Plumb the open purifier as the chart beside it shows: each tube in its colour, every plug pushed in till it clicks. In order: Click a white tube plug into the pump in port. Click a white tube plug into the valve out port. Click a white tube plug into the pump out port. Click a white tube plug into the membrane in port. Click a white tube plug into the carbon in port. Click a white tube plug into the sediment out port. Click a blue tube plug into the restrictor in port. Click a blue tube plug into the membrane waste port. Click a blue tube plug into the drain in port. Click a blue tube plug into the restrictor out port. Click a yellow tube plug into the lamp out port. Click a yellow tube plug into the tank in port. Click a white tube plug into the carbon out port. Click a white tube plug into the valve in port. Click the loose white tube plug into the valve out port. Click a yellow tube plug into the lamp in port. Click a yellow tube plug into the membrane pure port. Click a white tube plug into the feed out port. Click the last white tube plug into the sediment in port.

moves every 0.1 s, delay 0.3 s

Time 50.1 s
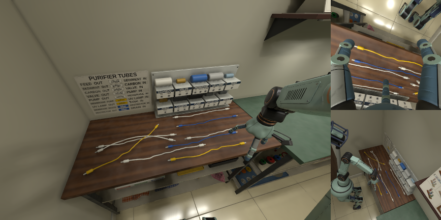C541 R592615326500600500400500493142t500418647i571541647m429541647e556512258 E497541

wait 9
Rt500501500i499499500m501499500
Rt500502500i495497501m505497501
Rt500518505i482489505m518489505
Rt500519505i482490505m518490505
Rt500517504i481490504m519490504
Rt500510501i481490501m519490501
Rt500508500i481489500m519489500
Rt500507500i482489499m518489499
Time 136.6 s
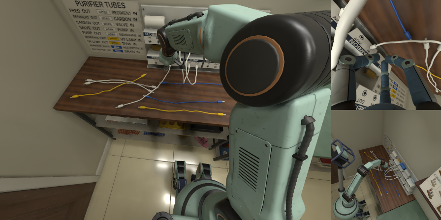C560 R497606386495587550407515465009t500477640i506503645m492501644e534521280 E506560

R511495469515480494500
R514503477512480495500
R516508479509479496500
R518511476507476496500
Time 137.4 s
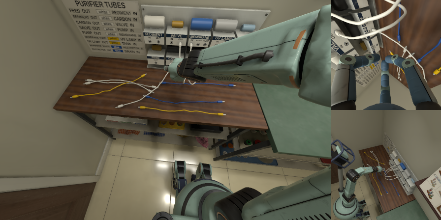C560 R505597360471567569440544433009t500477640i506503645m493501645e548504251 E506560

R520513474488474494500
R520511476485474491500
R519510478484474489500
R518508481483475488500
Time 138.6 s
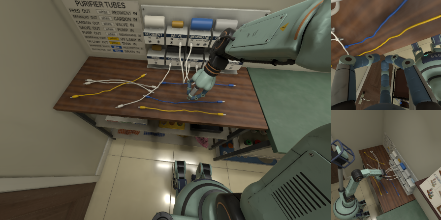C560 R527609330468594487538500407009t500477640i506503645m493501645e551509262 E506560

hold
hold
R499500500
hold
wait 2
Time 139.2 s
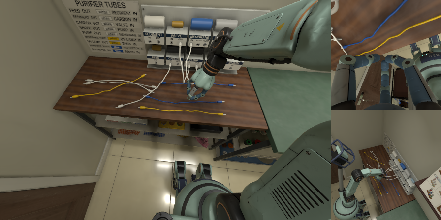C560 R526609331469594486538499408009t500477640i506503645m493501645e550509263 E506560

B500501500
B500504500
B500508500
B500513500
B500517500
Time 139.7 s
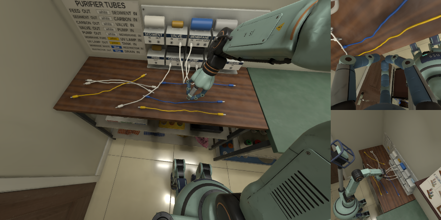C560 R526609331469594486538499408009t500477640i506503645m493501645e550509263 E506560

B500520500
B500523500
B500527500
B500530500
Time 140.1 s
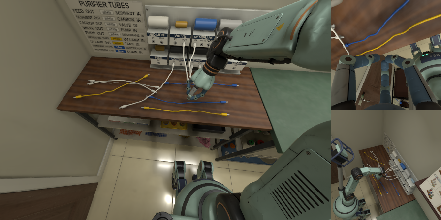C560 R526609331469594486538499407009t500477640i506503645m493501645e551509263 E506560

B500533500
B500534500
B500536500
B500537500
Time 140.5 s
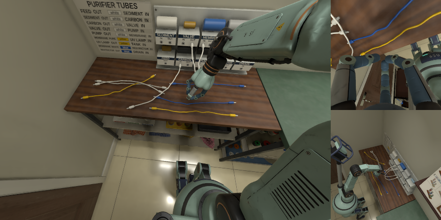C560 R526609331469594486538499407009t500477640i506503645m493501645e552509263 E506560

B500538500
B500539500
B500538500
B500538500
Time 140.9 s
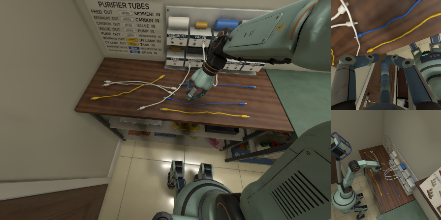C560 R526609331469594486538499407009t500477640i506503645m493501645e552509263 E506560

B500537500
B500535500
B500533500
B500530500
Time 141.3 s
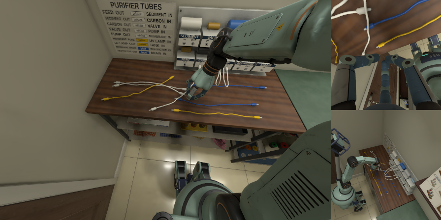C560 R526609331469594486538499408009t500477640i506503645m493501645e552509263 E506560

B500528500
B500525500
B500522500
B500518500
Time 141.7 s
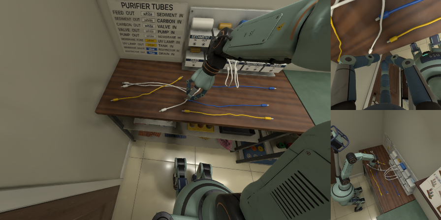C560 R526609331469594486538499407009t500477640i506503645m493501645e552509263 E506560

B500514500
B500510500
B500506500
hold
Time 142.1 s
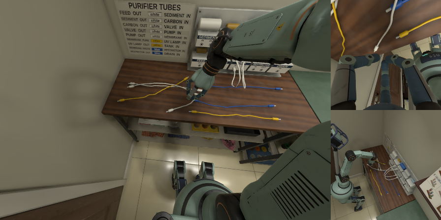C560 R526609331469594486538499407009t500477640i506503645m493501645e551509263 E506560

hold
R479519493
R459538487501500500500
R458545486
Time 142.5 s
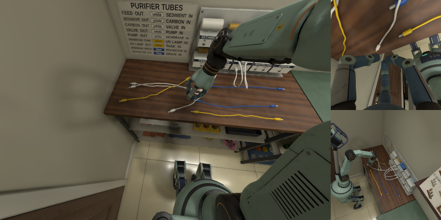C560 R526609331469594486538499407009t500477640i506503645m493501645e550509263 E506560

R470542489
R484527493
R494510498
hold
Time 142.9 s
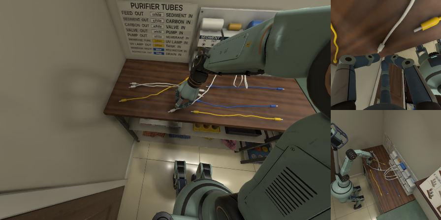C560 R512624326470594487538499408009t500477640i506503645m493501645e547511266 E506560

R500500500
Rt500497503
Rt500488507
Rt500487506
Rt500490504
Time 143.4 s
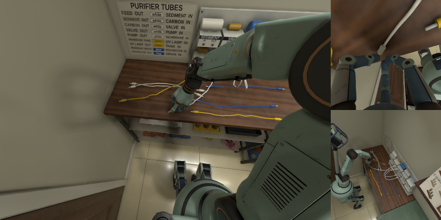C560 R509628325469594487538500408009t500477640i506503645m493501645e545512269 E506560

hold
hold
hold
hold
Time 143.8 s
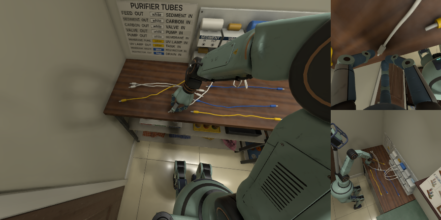C560 R509628325469594487538500408018t500463647i506503645m493501645e545512269 E506560

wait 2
R500511501501498500500t500498494i497499488m503501488
R499522501501497499500
R499523501t500499495
R499517501501499499500t500503494m503501496
R500513500t500504494
R500512499t500504495
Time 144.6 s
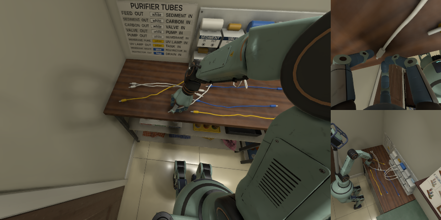C560 R509633325470595487540500408018t500462642i506503638m494501637e544514272 E506560

R501510499t500503497
R501509499t500504498
R500509499t500504498
R499508499t500504499
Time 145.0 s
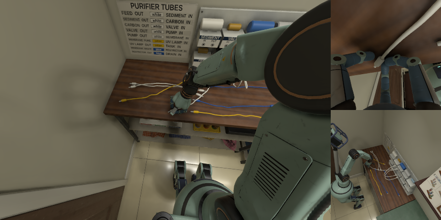C560 R509639326471595488541501409016t500465635i505503634m494501634e543516275 E506560

hold
hold
hold
hold
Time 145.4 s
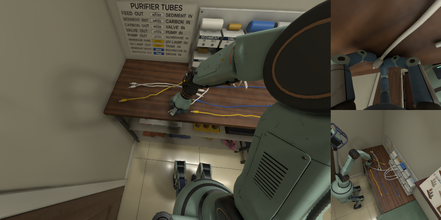C560 R509639326472595488541501409012t500470633i504502633m492500633e543516276 E506560

Rt500498501m503503500
Rt500503499i491496493m511498493
Rt500511495i484491484m519494485
Rt500516492i479488477m524491478
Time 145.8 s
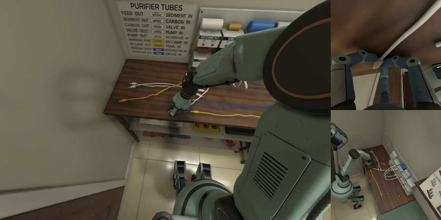C560 R509639326472595488541501409011t500471633i504502633m492500633e543516276 E506560

hold
hold
hold
R499493501501501503500
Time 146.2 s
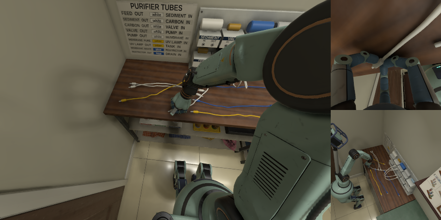C560 R510639325472595488541500409008t500475631i502500632m492499632e543516276 E506560

R501480504504504504500
R507471508508509506500t500510495i481490480m522492481
R513470512511514507500t500506497i484492485m518494486
R516471516513517508500
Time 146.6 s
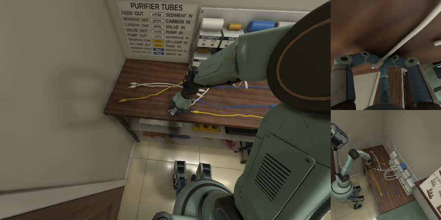C560 R510637326471595490540502408008t500475631i503500632m493499632e544515274 E506560

R517471519515519507500
R518470522516520506500
R520469524517521506500t500508496i482491482m520494483
R521470527517523505500t500510495i480490480m522492481
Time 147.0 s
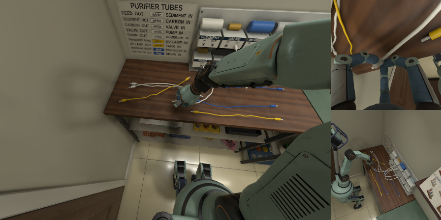C560 R515624332461591513518522404008t500474631i503500632m493499632e548509262 E506560

R522474528516524503500t500508496i482491482m520494483
R523479529514525501500t500510496i480490480m522493481
R524482530512526500500t500512494i479489477m523492478
R526484532509528500500
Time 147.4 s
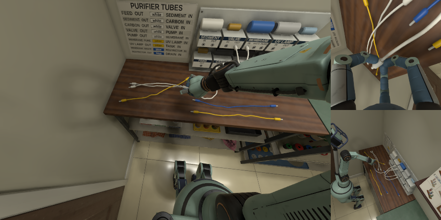C560 R523611345464580547484545412008t500475631i503500632m493499632e551504250 E506560

R527485534506530499500
R524486532503528499500
R519487526500523500500
R517489523498521501500
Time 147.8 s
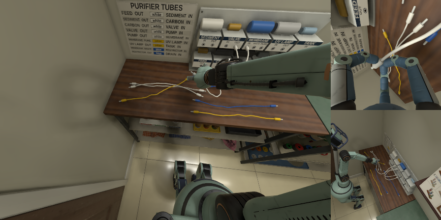C560 R535603359488571569452557433008t500475631i503500632m493499632e551504248 E506560

R518489524496523503500t500510495i480490479m522492480
R520489527493526506500t500506497i484492484m518495485
R519491526490525509500t500507497i483492484m519494485
R515494523488523512500
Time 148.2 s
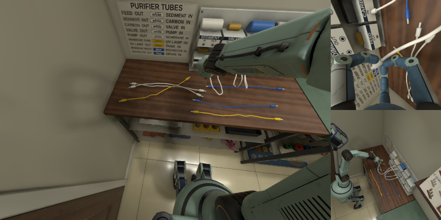C560 R545598370512572569431556453007t500475631i503500632m493499632e549506254 E506560

R512495520488521515500t500506498i484492485m518495486
R511496518488518518500t500508496i482491482m520494483
R510497518488515522500t500510495i480490480m522493481
R510497520489511524500t500512494i479490477m523492478
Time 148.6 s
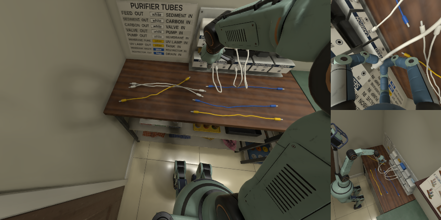C560 R552595380522584549411538475008t500475631i503500632m493499632e548511267 E506560

R508499524494507518500
R506501525498503510500
R503501516500501505500t500511495i480490479m522492480
Rt500507497i484492485m518495486
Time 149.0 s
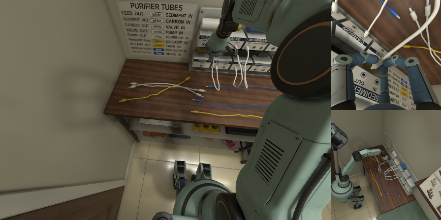C560 R556594388502595531401505490008t500475631i503500632m493499632e552520281 E506560

hold
R500500500
hold
Rt500507497
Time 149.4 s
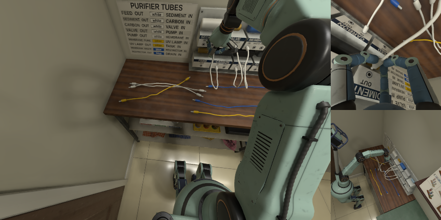C560 R557594394496595530400498492008t500475631i503500632m493499632e554527289 E506560

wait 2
R500498501500499499500
R500496503501498499500
R500496504501497499500
R500496504501496499500
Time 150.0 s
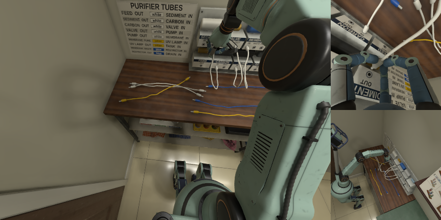C560 R557594394496595530400498492008t500474631i503500632m493499632e554527289 E506560

R500496504501497499500
R500497504500498499500
R499499505500498500500
R499501506
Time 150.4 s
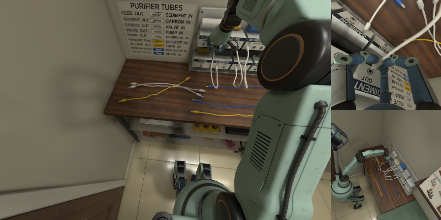C560 R557592396496595531401500488008t500474631i503500632m493499632e554527290 E506560

R499502505
R499502505
R500501505
R500500506
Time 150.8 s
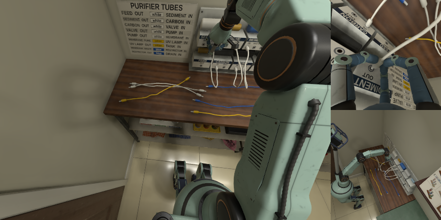C560 R557592398496595531401500485008t500474631i503500632m493499632e554529292 E506560

Rt500509496i482491482m520494483
Rt500510495i480490480m521493481
Rt500512494i478489477m523492478
hold
